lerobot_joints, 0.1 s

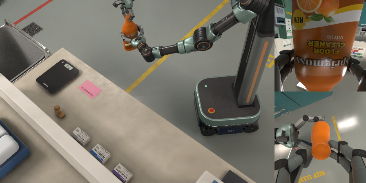R joints 67 -19 41 -9 -108 77, 670 -53 208, 3 -1 -100, 46 -89 3, 30, tips 0 -24 145, 12 24 146, -12 23 146. L joints 35 -8 39 -87 60 -18, 674 -56 100, 43 -90 0, 90 43 0, 89, tips 0 57 146, 12 -49 146, -12 -50 147. Torso joints 769. Camera 562 1378 1378, 5 -60 -80, -99 4 -10
{"right_j1.pos": 67.3, "right_j2.pos": -18.9, "right_j3.pos": 41.2, "right_j4.pos": -9.0, "right_j5.pos": -107.8, "right_j6.pos": 77.1, "right_grip.pos": 24, "right_thumb_x.pos": 0.0, "right_thumb_y.pos": -23.6, "right_thumb_z.pos": 144.9, "right_index_x.pos": 11.5, "right_index_y.pos": 24.0, "right_index_z.pos": 146.4, "right_middle_x.pos": -11.5, "right_middle_y.pos": 23.2, "right_middle_z.pos": 146.5, "left_j1.pos": 34.9, "left_j2.pos": -8.0, "left_j3.pos": 39.4, "left_j4.pos": -87.3, "left_j5.pos": 59.7, "left_j6.pos": -18.5, "left_grip.pos": 70, "left_thumb_x.pos": 0.0, "left_thumb_y.pos": 56.6, "left_thumb_z.pos": 146.1, "left_index_x.pos": 11.5, "left_index_y.pos": -48.9, "left_index_z.pos": 146.4, "left_middle_x.pos": -11.5, "left_middle_y.pos": -49.7, "left_middle_z.pos": 146.6, "t1.pos": 769.1}

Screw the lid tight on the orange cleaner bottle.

{"right_j1.pos": 67.2, "right_j2.pos": -19.1, "right_j3.pos": 41.3, "right_j4.pos": -9.2, "right_j5.pos": -108.1, "right_j6.pos": 84.4, "right_grip.pos": 11, "right_thumb_x.pos": 0.0, "right_thumb_y.pos": -2.4, "right_thumb_z.pos": 136.8, "right_index_x.pos": 11.5, "right_index_y.pos": 6.6, "right_index_z.pos": 141.2, "right_middle_x.pos": -11.5, "right_middle_y.pos": 6.0, "right_middle_z.pos": 141.2, "left_j1.pos": 33.8, "left_j2.pos": -8.3, "left_j3.pos": 41.2, "left_j4.pos": -87.6, "left_j5.pos": 58.5, "left_j6.pos": -17.7, "left_grip.pos": 59, "left_thumb_x.pos": 0.0, "left_thumb_y.pos": 31.8, "left_thumb_z.pos": 145.5, "left_index_x.pos": 11.5, "left_index_y.pos": -30.1, "left_index_z.pos": 145.6, "left_middle_x.pos": -11.5, "left_middle_y.pos": -29.5, "left_middle_z.pos": 145.8, "t1.pos": 769.4}
